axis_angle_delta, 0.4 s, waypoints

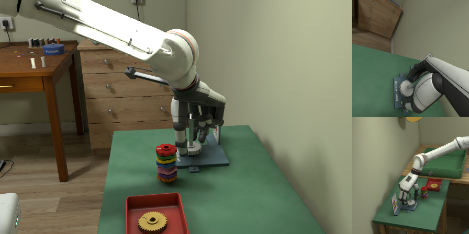R 634 103 49, 0 0 -100, 67 74 0, 65, tips 21 23 176, 34 109 178, 9 110 177, -14 56 93, -31 55 85. Base. Camera 393 -658 454, 24 89 -39, 97 -26 -1

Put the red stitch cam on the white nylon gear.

position: -0.5 -0.6 11.0; rotation: -0.01 -0.03 -1.00 5.1; gripper: 6.5; thumb: 0.0 0.0 0.0; index: 0.0 0.0 0.0; middle: 0.0 -0.1 0.0; ring: 0.0 0.0 0.0; little: 0.0 0.0 0.0
base: 0.0 0.0 0.0
